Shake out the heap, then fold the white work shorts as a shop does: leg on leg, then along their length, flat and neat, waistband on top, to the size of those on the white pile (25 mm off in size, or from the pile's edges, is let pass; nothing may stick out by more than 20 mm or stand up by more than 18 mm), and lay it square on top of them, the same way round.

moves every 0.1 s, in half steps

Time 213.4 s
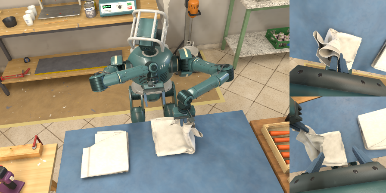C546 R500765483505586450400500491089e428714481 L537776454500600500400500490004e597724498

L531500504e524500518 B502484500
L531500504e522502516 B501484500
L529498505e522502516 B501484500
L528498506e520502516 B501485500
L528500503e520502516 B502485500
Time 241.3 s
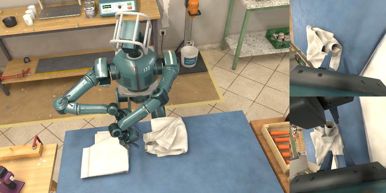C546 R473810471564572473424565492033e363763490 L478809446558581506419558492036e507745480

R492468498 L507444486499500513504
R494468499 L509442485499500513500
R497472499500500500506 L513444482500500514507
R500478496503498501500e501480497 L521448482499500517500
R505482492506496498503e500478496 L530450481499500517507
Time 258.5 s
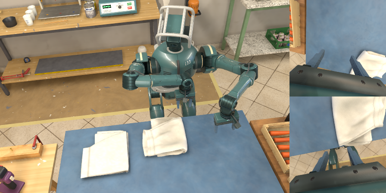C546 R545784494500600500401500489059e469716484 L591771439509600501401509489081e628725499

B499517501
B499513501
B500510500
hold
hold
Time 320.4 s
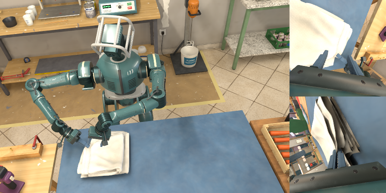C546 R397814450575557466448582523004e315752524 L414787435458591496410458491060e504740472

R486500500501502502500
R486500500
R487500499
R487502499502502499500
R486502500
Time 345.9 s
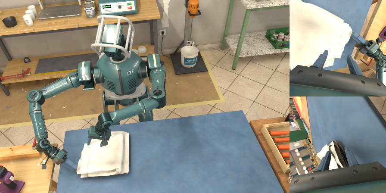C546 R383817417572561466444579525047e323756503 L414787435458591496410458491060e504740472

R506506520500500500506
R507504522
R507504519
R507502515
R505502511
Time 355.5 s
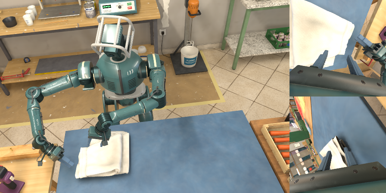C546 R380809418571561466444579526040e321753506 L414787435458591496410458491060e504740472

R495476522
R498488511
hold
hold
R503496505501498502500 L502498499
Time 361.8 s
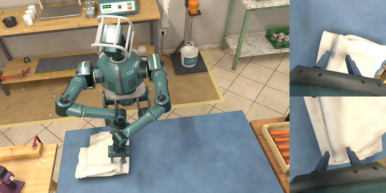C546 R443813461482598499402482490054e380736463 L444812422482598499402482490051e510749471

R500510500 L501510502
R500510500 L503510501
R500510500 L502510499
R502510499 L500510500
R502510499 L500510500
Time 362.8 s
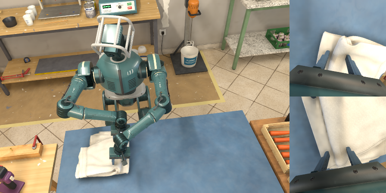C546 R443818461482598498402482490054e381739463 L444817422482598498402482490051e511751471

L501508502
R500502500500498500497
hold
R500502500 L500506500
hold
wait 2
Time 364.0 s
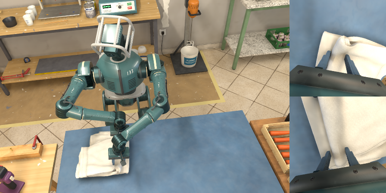C546 R443818461485599499402485490045e379740463 L444817422485599498402485489045e508751471

R497506499501500502496 L497508499501500502496
R497506499
R497506499500500500495 L499508498501500502495
R494506499501500502500 L497508499
R494506499501500502494 L500508500501500502495
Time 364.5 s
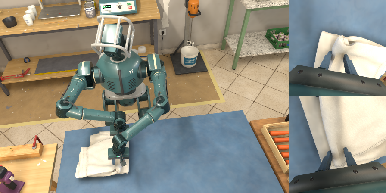C546 R442818461484599498402483490038e379740463 L443817422483598498402483489037e509752471

R494508499499500503500 L497508499501500502500
R497506499499500503497 L497508499501500502496
R497506499500502504500 L496508500499500503500
R497508499500502504495 L496508500500500504495
R494508499500500504500 L496508500500500504500
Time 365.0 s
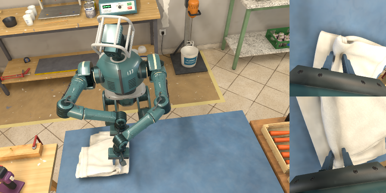C546 R441818461479598498403479490027e381739463 L442817422480598498403480490027e510752471

R494506499500500504496 L494508499500500504495
R493506500500500504500 L493508500500500507500
R493508500500500507495e512494500 L493508500500500507495
R493506500499500510500 L493508500500500507500
R493506500499500510494 L494508499501500509496
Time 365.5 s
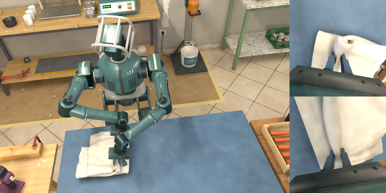C546 R440818461473596497404473490020e384738462 L441817422473596497404473490019e512754471

R492506498499500510500 L494506499499500510500
R490508499500502512494 L494508499500498512495
R490506499500502514500 L493508500500500514500
R490506499499500517494 L493508500498500515495
R490506499499500520500 L493506500497500518500
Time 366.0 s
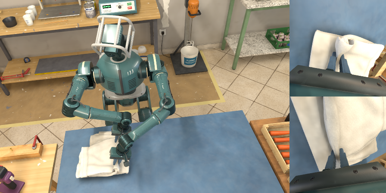C546 R439818460463593496408463491013e390737462 L440817422462592496408462490011e517756472

R488508500500500522494 L493506497499500520494
R491508501501500516494 L496506498500500514494
R491508501500500507494 L496506498500500504495
L496506498501500502495
hold
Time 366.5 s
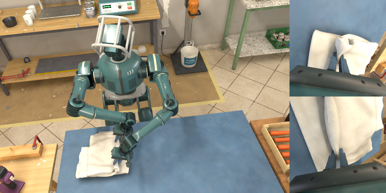C546 R439818460454589495412454491011e395738462 L440817422453588496412453491009e521759473

hold
R493506500502502503500 L496504498
R493504500 L496502498499500503500
R493500500502500506500 L497498499499500506500
R494494499501500509500 L497496499499498506500
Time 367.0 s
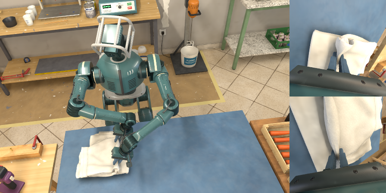C546 R438818460452588495413452491011e396738462 L440817422451587495413451491009e522760473

R500492500499500510500 L500492500498498508500
R502490499499500510500 L501492502499500510500
R504492500500500512500 L504494502499500510500
R506496501500500512500 L506496501499500510500
R509498503499500510500 L508498502498500511500
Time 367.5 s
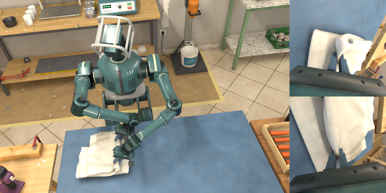C546 R439815460444583495417444491011e402737463 L440815422446584494417445491008e527761475

R512498504499500510500 L509498503498500511500
R513500506499500510500 L513498506499500510500
R513500506498500511500 L515498505500500512500
R515498505498500511500 L515498505499500513500
R516498506499500510500 L515498505499500513500
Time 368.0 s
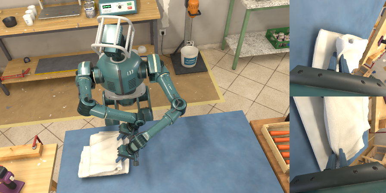C546 R442815461436577494423436492010e410739464 L443814423437578493423437492008e534765478

R516498506499500510500 L513498506499500510500
R512498504499500510500 L512500504499500510500
R512500504500500507500 L511500502499500510500
R510502505500500507500 L509502503500500507500
R509504503500500507500 L509502503500500507500
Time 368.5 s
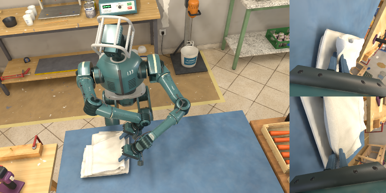C546 R446815463430571494429430493010e418741466 L447814425430571493429430492008e539768481

R509504503500500507500 L509502503500500507500
R509504503499500506500 L509504503500500507500
R509504503499500506500 L507506503499500506500
R506502501 L506504501
R503502501 L503502501499500503500
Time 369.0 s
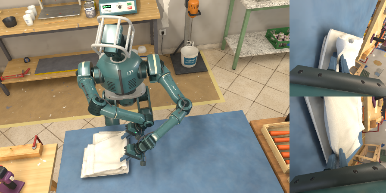C546 R448816464426567493434425493010e422744468 L449815425427567492433426493008e541771483

hold
hold
hold
R500500500501500502510 L500500500500500500510
R500498500501500502504 L500500500500500500504
R498498501 L497498499
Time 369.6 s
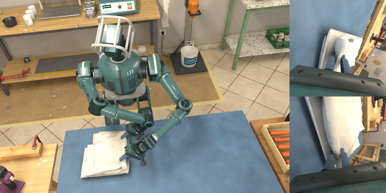C546 R448816464425566494434425493020e423744468 L449815425426567492434426493018e541771483

R497498499499500498497 L497500499500498500497
R497498499499500498504 L497498499500500500504
R497496499500498500509 L498496501500500500507
R498496501498498501500 L497494499
R500496500498500501508 L500496500500500500508
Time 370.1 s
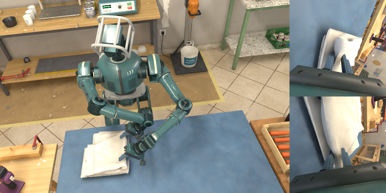C546 R448815464426566493434425493023e422743468 L448815425426567492434426493022e541771483

R506494501500500500500 L503494501
R510494501500500500506 L510496501500500500507
R513494501 L515492502500500500500
R518496503501500497500 L520496501501500497503
R523496502 L520494501
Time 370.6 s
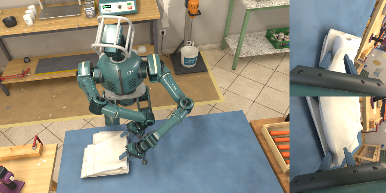C546 R451814464426567493434426493037e424743468 L451813426426567492433426493040e543770484

R525496503501500497505 L525496503501500497500
R528498503 L530498502
R528498503501500497503 L528498503501500497505
R524498504 L524498504
R518494503500500496500 L518494503500500496500
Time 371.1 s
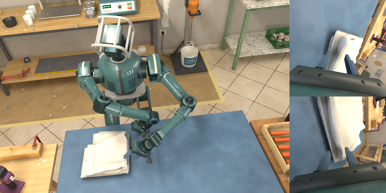C546 R457813465427568493432427493045e429744471 L458812426428569492432427492045e548769486

R514488500501500490500 L514488500501500490500
R511478498502500485504 L510480501502500485504
R507468500501498483500 L507472500503500482500
R506460501500500481500 L507466500503500482500
R506460501501500480500e467458493 L506464501501500480500
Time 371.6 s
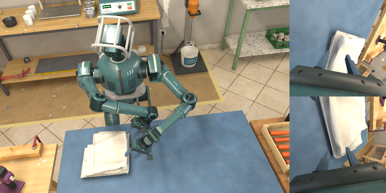C546 R461806465437578493423437492049e424738469 L461806427438578493422437491049e548761484

R503462501503500479500e466452496 L503464501503500479500
R495466503502500477500e457448496 L497468499502500477500
R488468503504500476500e442458492 L491470497503500475500
R479468504503500475500e429468489 L481468493503502475500
R470470505503500475500 L475470490503502475500
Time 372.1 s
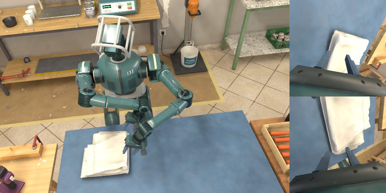C546 R458796466456590495411456491049e410726467 L460797426456590495411456491049e539749479

R461470506503500475500 L469470489503500475500
R454470506504500476500 L464470488503500475500
R449472506502500477500 L459472488502500477500
R450474508503500479500 L459472488500500478500
R457478506503500482500 L465478489501500480500
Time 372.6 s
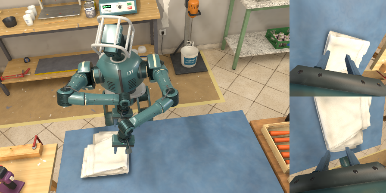C546 R446788467478597497403478490049e384722467 L450788423478597497403478490049e519739473

R466484505501500487500 L471484492502500485500
R474490505502500492500 L480488494501500490500
R485494503 L490492495
R493496500501500497500 L495496496
hold
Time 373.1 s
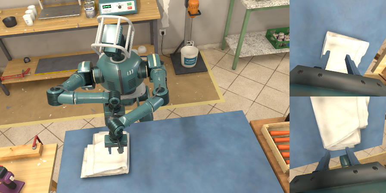C546 R440786468485599498402485489049e373722469 L445786421486599498402486490049e508736472

hold
hold
L505508497501500497496
L511518491501500494483
L516528485502500492500
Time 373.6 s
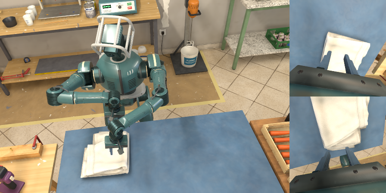C546 R440786468486599498402486489049e372722469 L446787420488599499401488489036e507737472

L520534483501500490484
L522538483501500490500
L521536484500500488486
L516534488500500488500
L511534491501500490500
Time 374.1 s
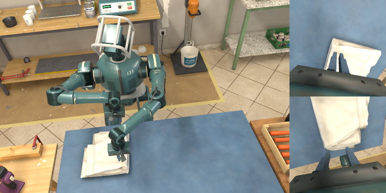C546 R440786468486599498402486489049e372722469 L451796416497600500401497489008e503741472

L507532493
L507530496
L507530496
L505528497
L502520499500500500503
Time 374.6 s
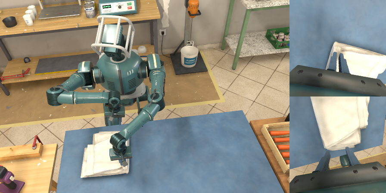C546 R440786468486599498402486489049e372722469 L453805415500600500401500489008e502745471

L502514499500500500503
L501506497500500500496
hold
L498500501
hold
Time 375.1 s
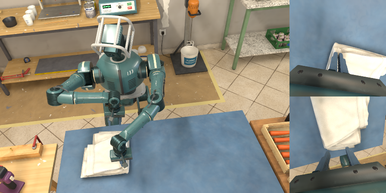C546 R440786468486599498402486489049e372722469 L453807414500600500401500489004e501746471

hold
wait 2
L500502500
L500506500
L500510500
L500510500
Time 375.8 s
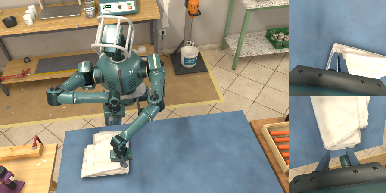C546 R440786468486599498402486489049e372722469 L453809414500600500401500489004e501747471

L500512500
L500512500
L500512500
L500512500
L500512500
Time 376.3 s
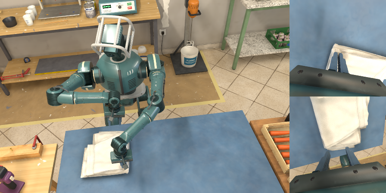C546 R440786468486599498402486489049e372722469 L453811414500600500401500489004e501749471

L500512500
L500512500
L498512501
L498514501
L501514502
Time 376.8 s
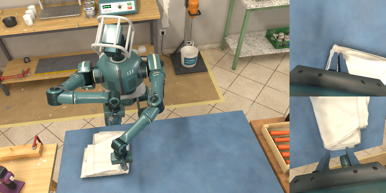C546 R440786468486599498402486489049e372722469 L453815414500600500401500489004e501750471

L501514502
L500514500
L500514500
L500514500
L501516502
L501514502
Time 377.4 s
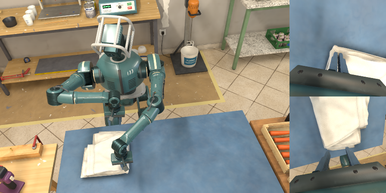C546 R440785469486599498402486489049e372722469 L453816414500600500401500489004e501751471

hold
hold
L501506502
L501498502
L500486500
L500472500
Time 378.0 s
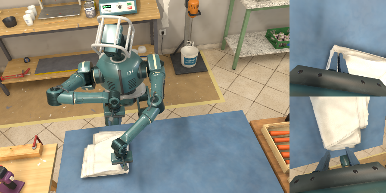C546 R440786468486599498402486489049e372722469 L453814414500600500401500489004e501750471

L500466500
L500468500
L497472499500502500500
L496474500
L490478499
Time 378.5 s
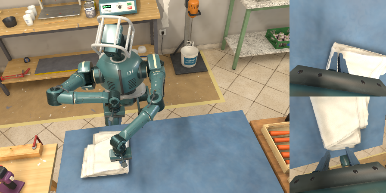C546 R440785468486599498402486489049e372722469 L453806414500600500400500490004e501746471

L482480497
L467484497
L462486496
L465490497
L475494497
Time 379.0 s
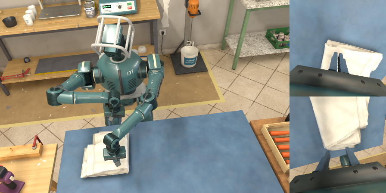C546 R440786468486599498402486489049e372722469 L446802414500600500400500490004e490745473

L487498499
hold
hold
L499504498500500500504
L496506498500500500509
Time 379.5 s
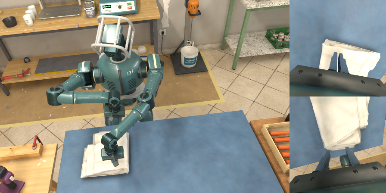C546 R440786468486599498402486489049e372722469 L443801413500600500400500490005e488745473

L493510497
L492512495500498500508
L491516494
L491518494497500499509
L491518497
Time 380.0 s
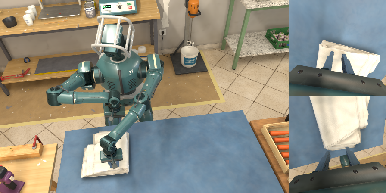C546 R440786468486599498402486489049e372722469 L441805412500600500401500489026e482748475

L493518497500500500503
L496516498
L499514498
L500508500
hold
